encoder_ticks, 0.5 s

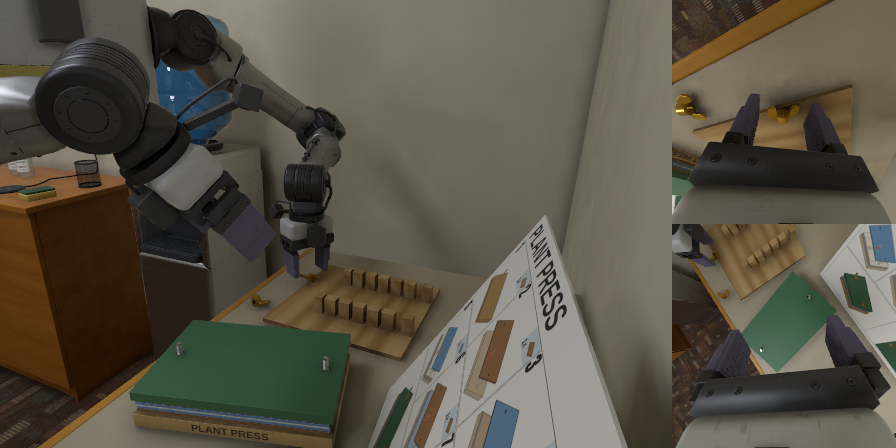R joints 62 17 -62 85 -97 73 -34, 560 44 245, -3 62 -79, 100 2 -2, 94. L joints 8 60 -41 122 48 -83 40, 324 323 37, 0 0 -100, 14 99 0, 56. Torso joints 412. Base. Camera 959 -150 392, -72 62 -32, 65 76 0
2755,2239,1346,3013,941,2883,1665,94,2140,2726,1584,3438,2594,1100,2506,56,412,0,0,2048

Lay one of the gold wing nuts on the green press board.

2755,2239,1346,3013,941,2883,1665,94,2131,2711,1574,3412,2573,1120,2498,56,412,0,0,2048
